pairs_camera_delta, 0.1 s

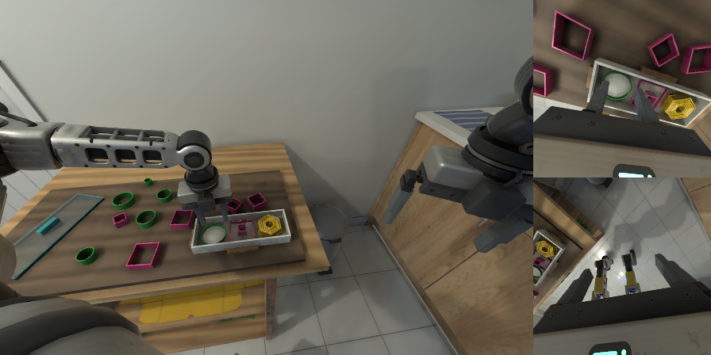R 253 76 296, 0 75 66, 92 26 -30, 110. L -137 106 511, 0 76 65, 97 -16 18, 45. Base. Camera 1291, 0 -75 -66

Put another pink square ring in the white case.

R: position x=+0 y=+0 z=+0 | L: position x=-56 y=-4 z=+5 rotation rx=+0.0 ry=-3.9 rz=-3.3 | base forward=+0 left=+0 turn_left=+0.0
